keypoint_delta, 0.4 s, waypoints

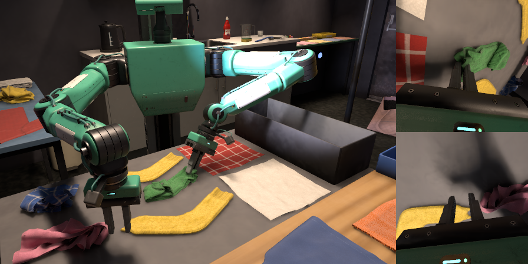R -186 458 527, 0 100 0, -99 0 -10, 26. L -33 510 855, -41 83 -39, -60 -56 -56, 6. Base. Camera 534, -1 40 92, 100 2 0

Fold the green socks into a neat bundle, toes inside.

R549500498501501500501500496 L529501507509502496501496491 B494495471
